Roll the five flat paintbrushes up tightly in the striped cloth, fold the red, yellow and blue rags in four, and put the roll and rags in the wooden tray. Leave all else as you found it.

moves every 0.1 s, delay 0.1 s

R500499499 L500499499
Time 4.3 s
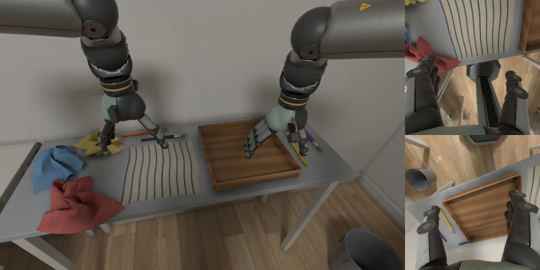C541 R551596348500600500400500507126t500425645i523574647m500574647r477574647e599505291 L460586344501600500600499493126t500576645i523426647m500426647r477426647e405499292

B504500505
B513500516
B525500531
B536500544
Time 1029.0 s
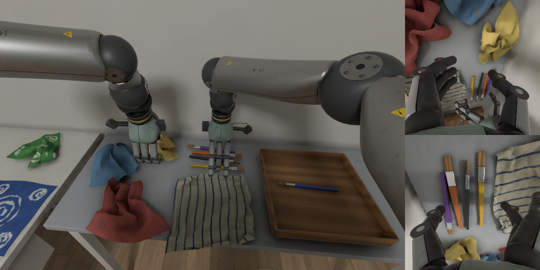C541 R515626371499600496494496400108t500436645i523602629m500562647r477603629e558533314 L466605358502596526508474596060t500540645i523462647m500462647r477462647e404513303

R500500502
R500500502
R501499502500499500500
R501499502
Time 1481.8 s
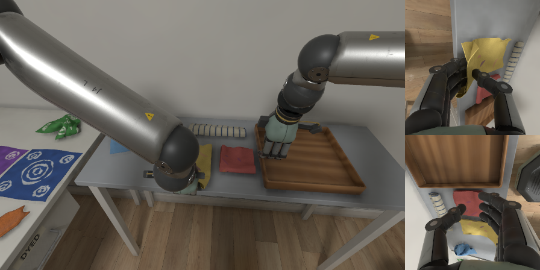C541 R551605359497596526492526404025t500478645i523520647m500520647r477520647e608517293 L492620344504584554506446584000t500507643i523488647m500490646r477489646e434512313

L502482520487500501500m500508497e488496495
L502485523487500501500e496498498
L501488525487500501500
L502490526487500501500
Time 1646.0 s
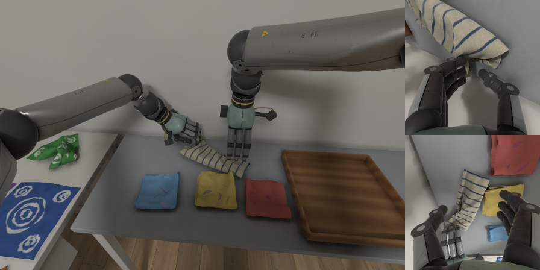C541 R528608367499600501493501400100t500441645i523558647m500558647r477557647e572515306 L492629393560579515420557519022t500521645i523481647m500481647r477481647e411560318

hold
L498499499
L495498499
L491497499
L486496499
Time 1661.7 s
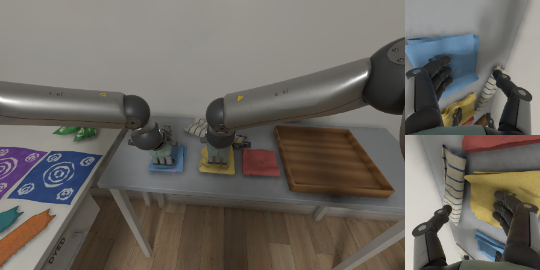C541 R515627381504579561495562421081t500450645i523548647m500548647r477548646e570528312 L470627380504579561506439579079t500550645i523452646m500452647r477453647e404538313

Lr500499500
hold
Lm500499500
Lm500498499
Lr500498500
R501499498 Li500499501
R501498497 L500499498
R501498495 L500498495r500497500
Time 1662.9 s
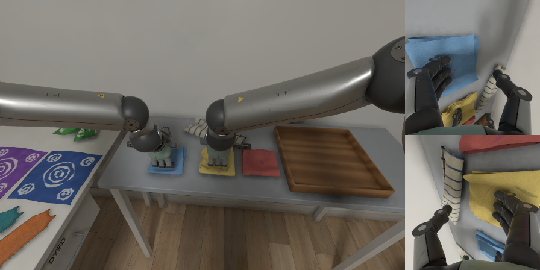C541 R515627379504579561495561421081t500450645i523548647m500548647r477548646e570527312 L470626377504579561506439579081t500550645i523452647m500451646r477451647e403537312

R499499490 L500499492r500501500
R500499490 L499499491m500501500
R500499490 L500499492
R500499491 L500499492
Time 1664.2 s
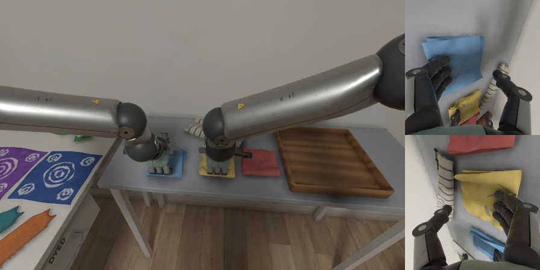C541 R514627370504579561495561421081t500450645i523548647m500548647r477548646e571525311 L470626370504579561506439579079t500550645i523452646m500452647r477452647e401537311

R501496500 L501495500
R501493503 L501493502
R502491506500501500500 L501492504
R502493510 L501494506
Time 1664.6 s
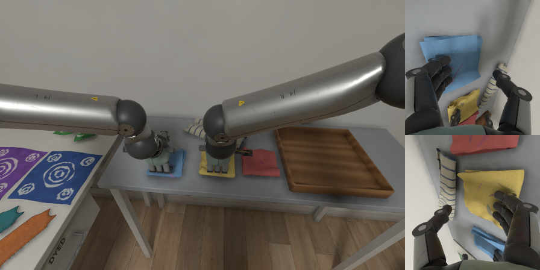C541 R514625371504579561495561421081t500450645i523548647m500548647r477548646e571525311 L470624371504579561506439579079t500550645i523452646m500452647r477452647e401536311

R502497513e496500500 L502497507
R502503511e496503501 L502502507
R502505508e498507503 L501505505
R501505504 L500505502
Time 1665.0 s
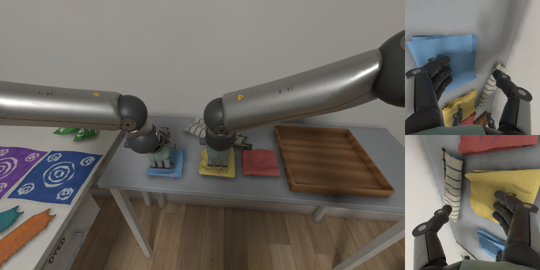C541 R515625376504579561494561421081t500450645i523548647m500548647r477548646e570524311 L470624375504579561506439579079t500550645i523452646m500452647r477452647e402536311

R501503500 L501502500
R501502499 L501501499
R501500499
hold
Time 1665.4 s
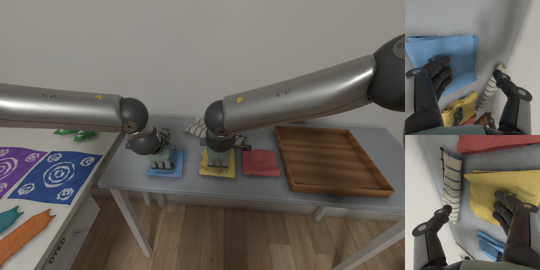C541 R515626377504579561494561421081t500450645i523548647m500548647r477548646e570526311 L470626375504579561506439579079t500550645i523452646m500452647r477452647e402537312

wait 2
R500500498 L500500499
R500501498 L500501499501501499500
R500502498501500499500 L500502498
R501502498 L500502498500500500500
hold
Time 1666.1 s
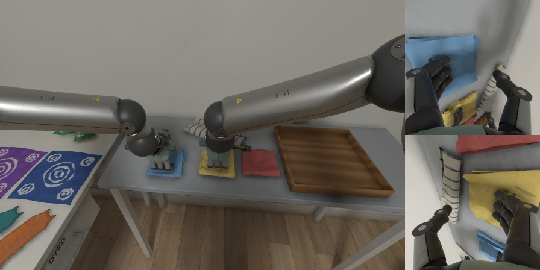C541 R515627377505579562494562422081t500450645i523548647m500548647r477548646e569526312 L470627375505578562506438578079t500550645i523452646m500452647r477452647e401538311

R501501499 Li500500501m500499500
hold
hold
R501500498 L501500498i500499500r500498500
R501500497 L501500497m500498500
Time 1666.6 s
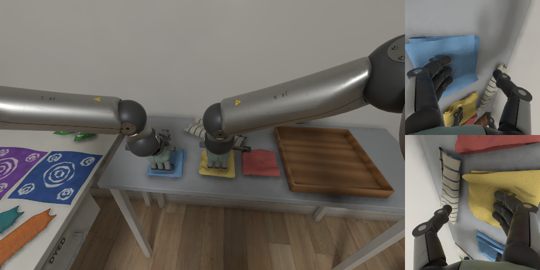C541 R515627377505578562495562422080t500450645i523548647m500548647r477548646e569527312 L470627375505579561506438579079t500550645i523453647m500453647r477453647e401538312

R500500495 L501500496i500498500
R500500493 L500500494
R500500490 L500500492r500497500
R500500490 L500500492i500497500m500497500
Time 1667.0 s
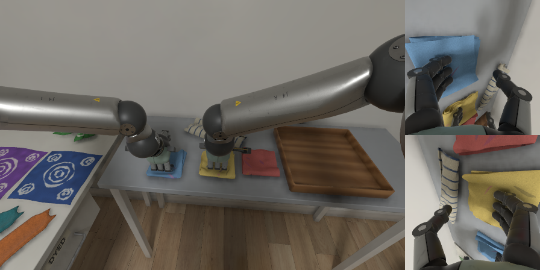C541 R515627375505578562495562422080t500450645i523547647m500547647r477547646e569526312 L470627374505579562506438578079t500550645i523453647m500453647r477453647e401538312

R500500490 L500501492
R500500489m500502500 L500501491e501498500
R500500489r500502501 L500501490i500497500
R500500489499499501500i500502500 L500501491r500496500
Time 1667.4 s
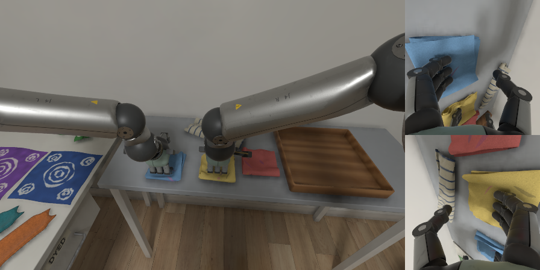C541 R515627371505578562494562422080t500450645i523547647m500547647r477547646e569526311 L470627371505579562506438578079t500550645i523453647m500453647r477453647e401538311

R500500490i500502499m500503499r500503500 L500501492i500496500
R500500490500500500500 L500501491m500497500
R499500490 L500501491m500496500
R499500489i500502500 L500501491
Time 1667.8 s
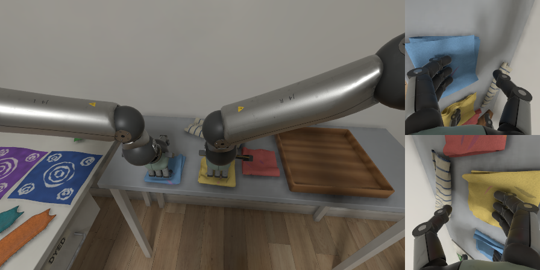C541 R514627367504579561494561421080t500450645i523548646m500548646r477547647e570525311 L469627368505579562506438578079t500550645i523453647m500453647r477453647e400537311

R500500490m500502500r500503500 L500501492i500496499r500496499
R500500492 L500501493500499500500m500496499r500495499
R500501494 L500501495i500495499
R500501495m500502501r500504500 L500501496
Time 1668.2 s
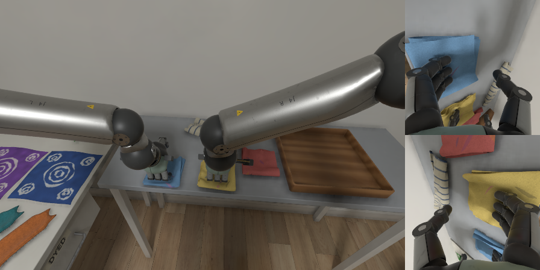C541 R514627364504579561495562421081t500450645i523548646m500548646r477547647e570525311 L469627365505579562505438578079t500550645i523452646m500453647r477452646e400537311

Ri500501501 Li500496500r500496500
hold
Rm500502500 Lm500497500
Ri500502500
Li500497501m500497501r500497501
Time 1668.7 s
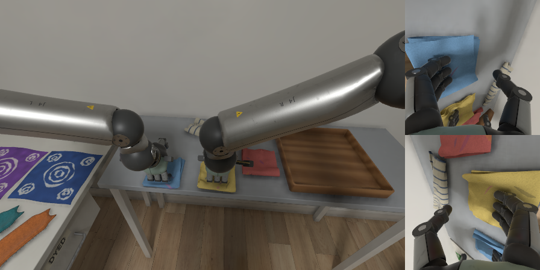C541 R514627363504579561495561421080t500450645i523548647m500548647r477547647e570525311 L469627365504579562505438579080t500550645i523452646m500452646r477452646e400537311

Rr500504499 L501501497
R500501497m500503500 L500501496
R500501495 L500502495
R500500493i500503500r500504500 L500502493
R500500491 L500502491i500496500r500496500
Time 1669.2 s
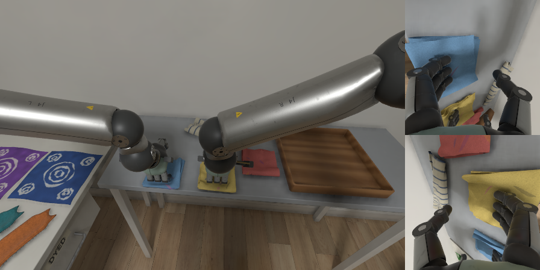C541 R514627362504579561495561421080t500450645i523547647m500548647r477548646e569525311 L469627364504579562505438579080t500550645i523452647m500452647r477452647e400537311

R500501491e496497499 L499502490
R499501490e496499500 L499502490
R499501490e497500500 L499502490
R500501491 L500502490500501501500
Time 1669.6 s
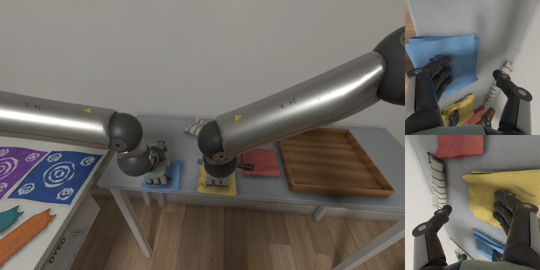C541 R514627359504579561495561421081t500450645i523548647m500548647r477549646e569523311 L469627360505579562505438578079t500550645i523453647m500452647r477453647e400537310

R500501491 L500502490r500495500
R500501491 L500502491m500496499
R499501492 L499502492i500495499r500495499
R499501494r500503501 L499502494
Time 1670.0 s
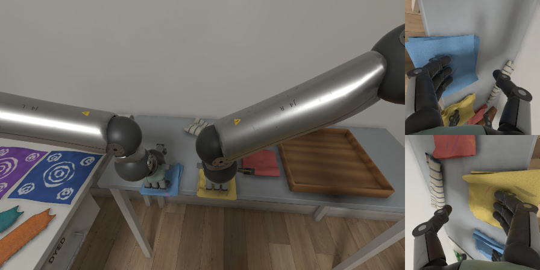C541 R513627356504579561495561421081t500450645i523548647m500548647r477549646e568523311 L469626357505579562506438578079t500550645i523452647m500452647r477453647e400536310

R500501496 L500502496m500496500
R501501497 L500502497r500494500
Rr500503500
hold
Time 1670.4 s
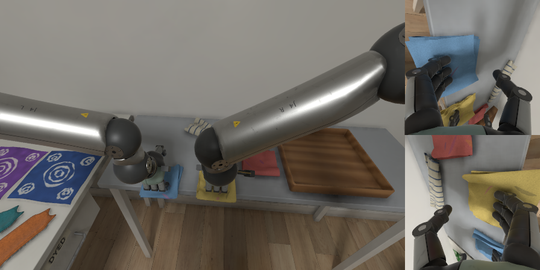C541 R513627354504579561495561421081t500450645i523548647m500548647r477548647e567522310 L468627356504579562506438578080t500550645i523452646m500452646r477452646e400536310

Ri500503499m500502499
L500501498i500496500
R500499498r500504499 L500499498
R500496496501500500500 L500497497
R500490494502500500500i500502500 L500492496501500500500
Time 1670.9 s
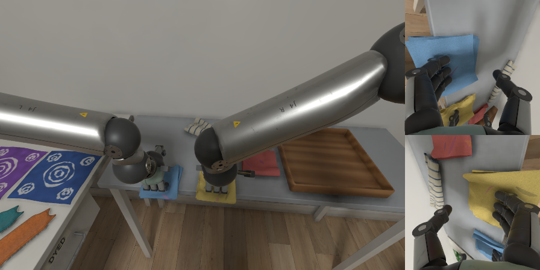C541 R513627353504579561494561421081t500450645i523549646m500549646r477549647e567522310 L468626355504579561506439579081t500550645i523450646m500451647r477451647e399536310

R499486491502500500500i500499501m500499501r500501500 L501487493502500500500e500490498
R498487485503500499500r500498500 L500487488503499500500i500502500m500502500r500501500e502488499
R498490480504500499500 L499491481503499500500i500503500m500503500r500504500
R498495477503500500500i500498500r500498500e481489495 L499494478503500500500i500503500
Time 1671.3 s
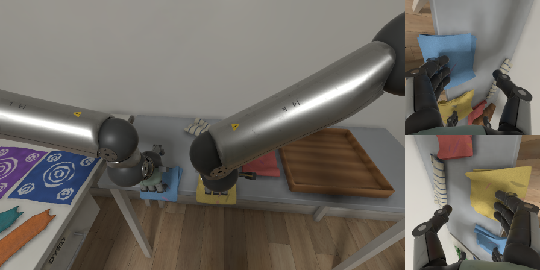C541 R512622349505577564495564424081t500450645i523549647m500549647r477550646e565519309 L468622352504577564505436577082t500550645i523449646m500450646r477448646e400532309

R499498477503500500500i500499500e475485492 L499497477503500500500r500503500
R499501477504500500500r500499500e472490493 L499501476504500500500
R499504477504500500500e467494493 L499504478504500500500e510518510
R499509480504501499500 L501503487e503524509
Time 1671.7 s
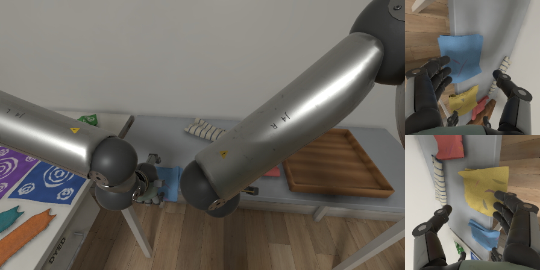C541 R512622339504573568495568427081t500450645i523548647m500548647r477549646e556514306 L467622342505574568506432573081t500550645i523451646m500451646r477451646e404530311

R499512483504500499500 Le500514504
R499509490
hold
hold
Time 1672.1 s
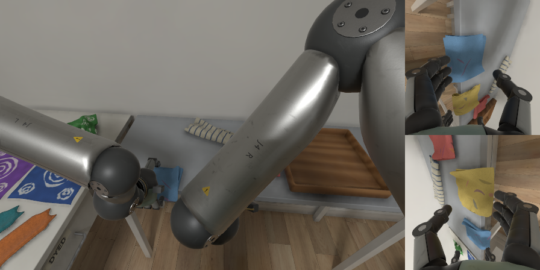C541 R511626334505570571496571430081t500450645i523548647m500548647r477549646e544515305 L468622340505573568505432573081t500550645i523451646m500451646r477451646e405536313

hold
R501500499 L500501498501500500500
R501502499500501500500 L500503498
R501504500 L501506497502500500500e506502504
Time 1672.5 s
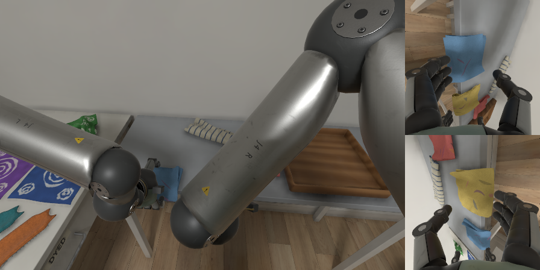C541 R512626334505570571495571430081t500450645i523548647m500548647r477549646e543515305 L467623340505573569505431572081t500550645i523451646m500451646r477451646e405537314

R501505500 L501509496e512502506
R501506500 L501512494502500500500e517502508
R501508500501500501500 L500513494503500499500e520500508
R502510501 L500514495e520499507
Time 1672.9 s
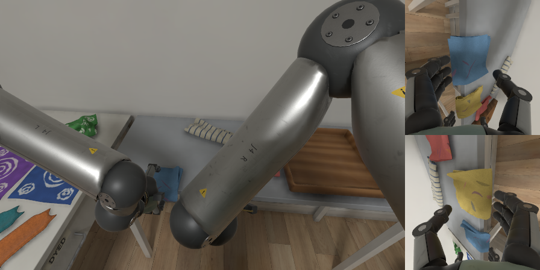C541 R511629334505570571495571430081t500450645i523548647m500548647r477549646e542517306 L467628339505570571505429570081t500550645i523451646m500451646r477451646e410537316

R501512501 L500513498501500500500e516498505
R500514501 L501514500e512499504
R501514502 L501514502e503505502
R502513505 L501513504500500500500
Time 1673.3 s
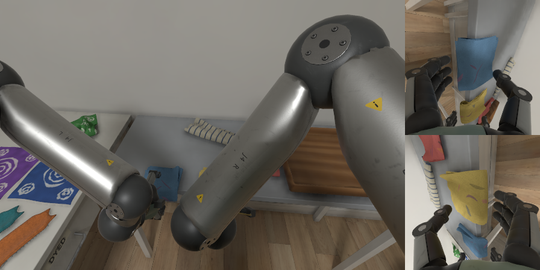C541 R512635335505570572494572431081t500450645i523548647m500548647r477549646e540522307 L467634339505569572505428569081t500550645i523451646m500451646r477451646e418536319

R502511508 L501510507
R501508510 L503507509
R502505512e514510507 L504505511e478512492
R503502513500500500500e522512509 L503501512
